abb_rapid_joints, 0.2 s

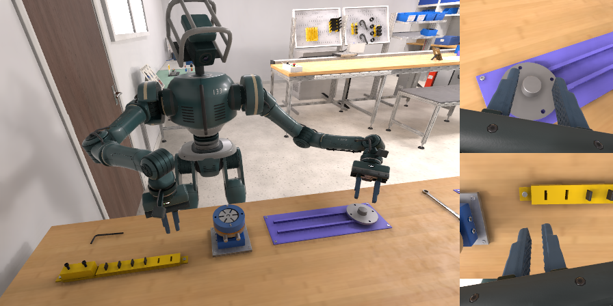R joints 80 23 -75 74 -102 98 36, 550 -121 115, 0 0 -100, 21 -98 0, 15. L joints 8 46 27 77 -94 79 -62, 489 512 77, 68 -47 -56, -58 -82 -1, 42. Torso joints 403. Base. Camera 1036 -2 604, -87 10 -48, 13 99 -4
T_ROB_R: MoveAbsJ [80.2,22.8,-74.6,73.7,-102.1,98.4,36.5], vmax, fine, tool0;
T_ROB_R: g_MoveTo 14.9;
T_ROB_L: MoveAbsJ [8.4,46.1,26.5,76.9,-94.2,79.1,-62.0], vmax, fine, tool0;
T_ROB_L: g_MoveTo 41.8;
Set_torso [403.3];
Set_base [0.0,0.0,0.0];

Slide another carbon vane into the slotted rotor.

T_ROB_R: MoveAbsJ [78.4,27.2,-75.3,71.8,-102.8,95.5,35.9], vmax, fine, tool0;
